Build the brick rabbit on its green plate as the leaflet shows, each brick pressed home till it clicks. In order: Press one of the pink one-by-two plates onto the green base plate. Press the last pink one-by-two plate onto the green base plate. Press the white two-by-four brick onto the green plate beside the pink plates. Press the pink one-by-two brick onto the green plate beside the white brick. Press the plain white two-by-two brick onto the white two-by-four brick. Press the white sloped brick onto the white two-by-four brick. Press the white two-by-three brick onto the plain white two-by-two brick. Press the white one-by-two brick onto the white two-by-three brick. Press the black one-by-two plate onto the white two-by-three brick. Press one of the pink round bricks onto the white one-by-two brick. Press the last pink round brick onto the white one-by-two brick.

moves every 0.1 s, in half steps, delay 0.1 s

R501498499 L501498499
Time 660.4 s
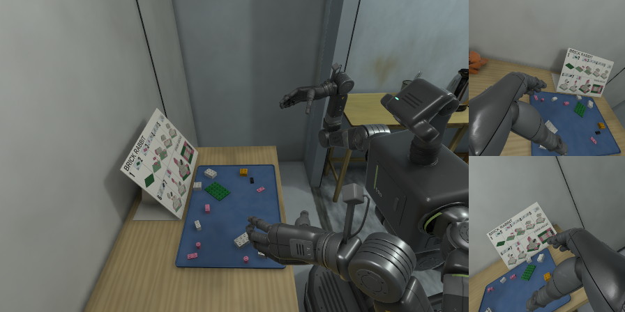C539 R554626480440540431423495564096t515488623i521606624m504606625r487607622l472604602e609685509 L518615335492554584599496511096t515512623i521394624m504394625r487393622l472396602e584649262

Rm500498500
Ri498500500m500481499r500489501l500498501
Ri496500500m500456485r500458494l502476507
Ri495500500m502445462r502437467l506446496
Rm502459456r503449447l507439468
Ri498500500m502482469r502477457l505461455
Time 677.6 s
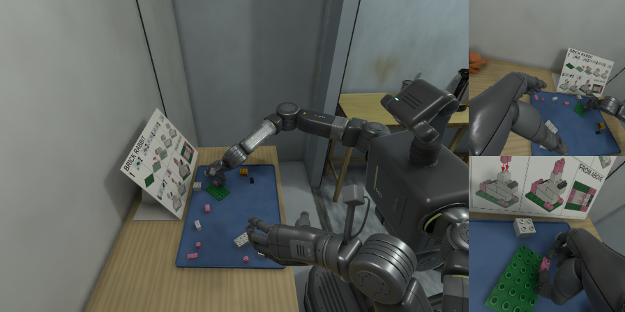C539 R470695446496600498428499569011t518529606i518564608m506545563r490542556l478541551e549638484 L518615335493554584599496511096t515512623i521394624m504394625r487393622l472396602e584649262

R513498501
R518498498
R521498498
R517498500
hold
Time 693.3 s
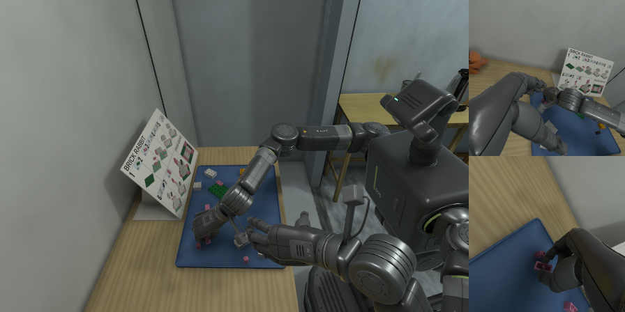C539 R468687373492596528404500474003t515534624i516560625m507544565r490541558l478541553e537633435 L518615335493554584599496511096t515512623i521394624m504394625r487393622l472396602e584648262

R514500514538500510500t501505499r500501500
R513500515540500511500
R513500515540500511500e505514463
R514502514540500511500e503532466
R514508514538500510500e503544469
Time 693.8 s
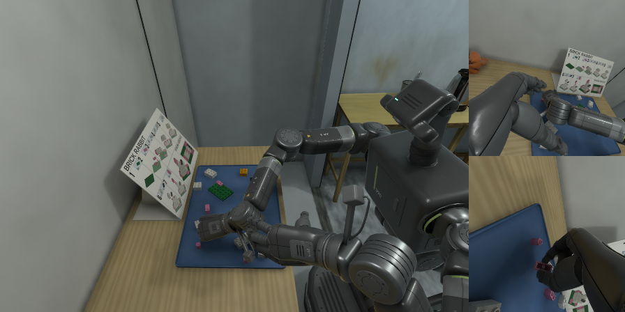C539 R471687377484580558404500473004t516533624i516560625m507544565r490542558l478541553e538632426 L518615335492554584599496511096t515512623i521394624m504394625r487393622l472396602e584648262

R514516517540500511500e504548470
R513522515537500511500t501506498e507548470
R511526514534500511500e508548472
R510520510524500507500e507540479
R507514507516500504500e506528486
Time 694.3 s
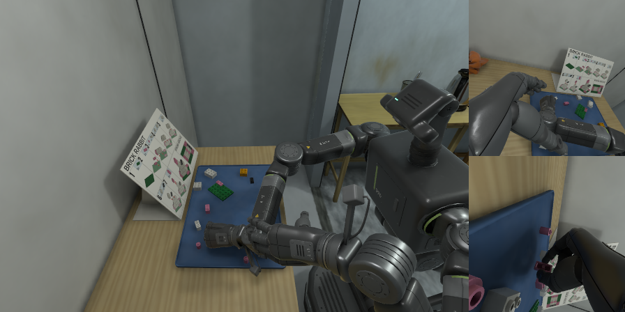C539 R473691381478556580404500473004t516534624i516560625m507544565r490542558l478541553e540645420 L518615335492554584599496511096t515512623i521394624m504394625r487393622l472396602e584648262

R504508504e503520491
R503506503e501516496
Re501512496
hold
hold
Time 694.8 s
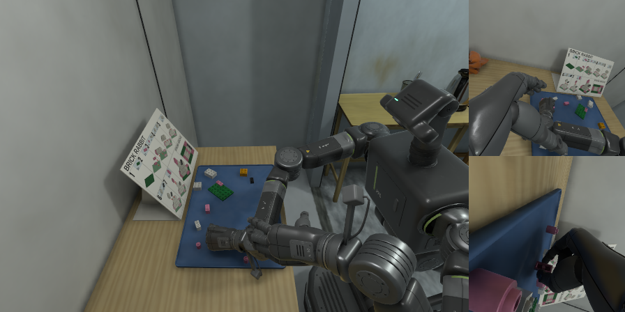C539 R474693382477553582404500473004t516534624i516560625m507544565r490542558l478541553e540648419 L518615335492554584599496511096t515512623i521394624m504394625r487393622l472396602e584648262

hold
hold
Rt501503499i500497499
Rt501500500i500500501
Rt500499500i500501500
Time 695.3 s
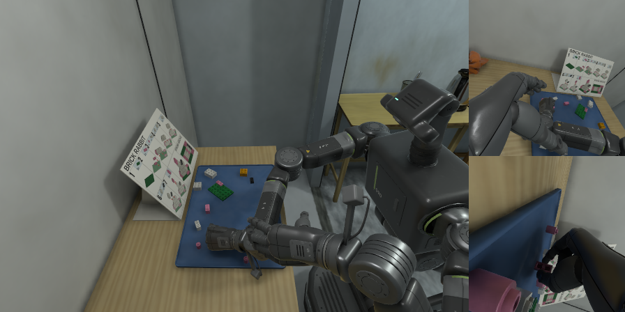C539 R474693382477553582404500473004t516533624i516560625m507544565r490542558l478541553e540648419 L518615335493554584599496511096t515512623i521394624m504394625r487393622l472396602e584648262

Rt500498500i500502500
Rt500498500i500502499
Rt500497500i500503500
Rt500496500i500505500m500500502r500500502l500500502
Rt499496500i499504500l500500503
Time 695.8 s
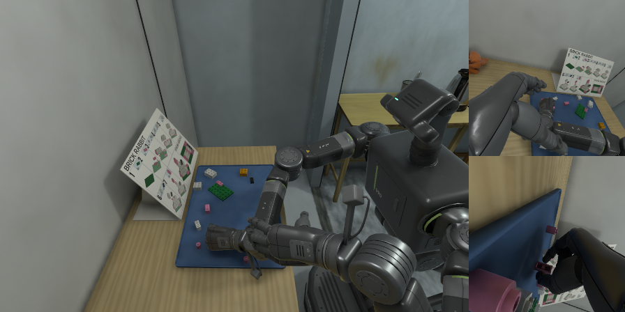C539 R474693382477553582404500473010t516529624i516565626m507544565r490542559l478541553e540648419 L518615335492554584599496511096t515512623i521394624m504394625r487393622l472396602e584648262

Rm499499507r500497504l500499503
Rr500498504l500500503
Rm500500505r500499504l500500502
Rm500500502r500501503
Rm500501502r500500502l500500501
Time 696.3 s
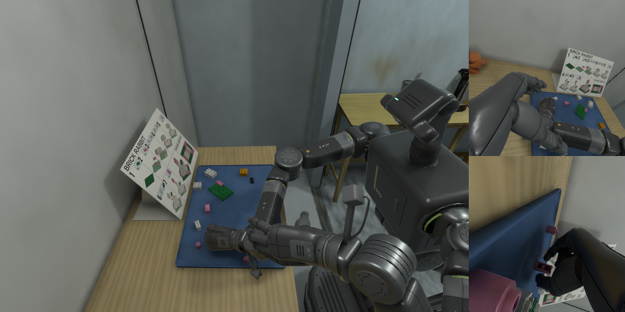C539 R474693382477553582404500473014t515527624i515568625m506543572r490540565l478540557e540648419 L518615335492554584599496511096t515512623i521394624m504394625r487393622l472396602e584648262

R501496501
R501492501r500500501e500508497
R501486501m500500501
R501482504l501499501
R501476504
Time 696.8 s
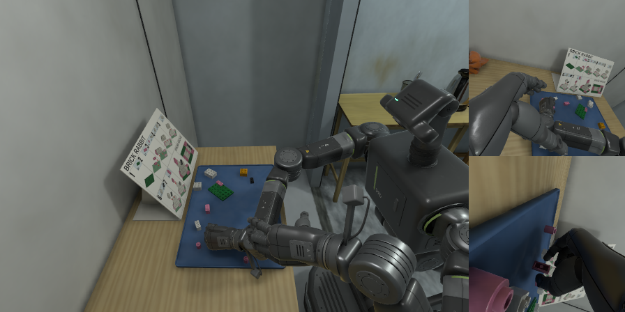C539 R474691382477553582404500473014t515527624i515568625m506543574r490540566l478540558e540648420 L518615335492554584599496511096t515512623i521394624m504394625r487393622l472396602e584648262

R501470501496500499500
R500462497489500497500l501499501
R494462494480502494500
R493476493472500492500
R493488493472500492500
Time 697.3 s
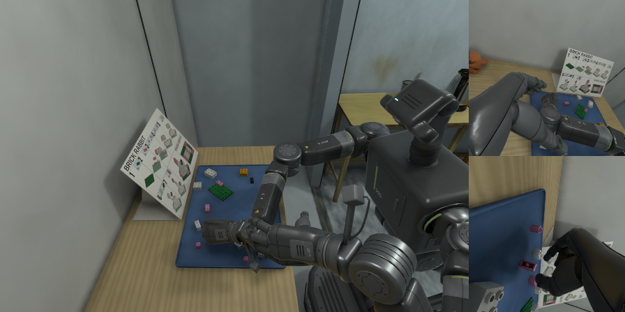C539 R473684380479561576403500474014t515527624i515568625m506543574r490540566l479539560e539645421 L518615335492554584599496511096t515512623i521394624m504394625r487393622l472396602e584648262

R496494496477500495500
hold
R501498499494500500500
hold
hold
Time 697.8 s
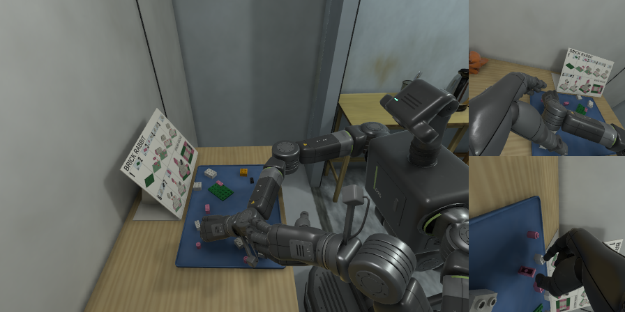C539 R472684379482571567403500474014t515527624i515568625m506543574r490540566l479539560e538644424 L518615335493554584599496511096t515512623i521394624m504394625r487393622l472396602e584648262

hold
R501496504499498499500
R503496506493498496500
R504494507483494492500
R503492508473492487500
R503490511466490486500
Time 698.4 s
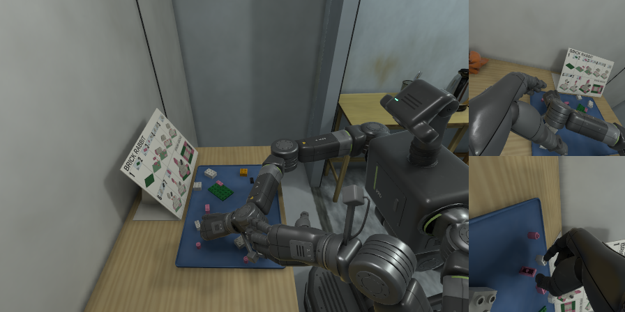C539 R472684379483579559405502470014t515527624i515568625m506543574r490540566l479539560e537644430 L518615335492554584599496511096t515512623i521394624m504394625r487393622l472396602e584648262

R503492511465490485500e495502559
R506494511463488483500
R504494510463488483500
R503496511463488483500
R503498511463488483500
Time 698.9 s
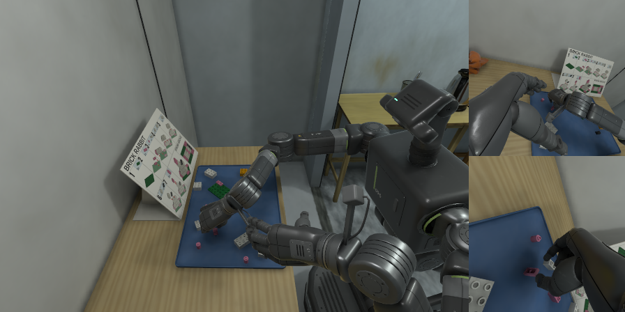C539 R473683380489594534408504461014t515527624i515568625m506543574r490540566l479539560e537646442 L518615335492554584599496511096t515512623i521394624m504394625r487393622l472396602e584648262

R504500513463488483500
R503500511463490483500
R502500513463490483500
R502500513463488483500
R503502511465488485500
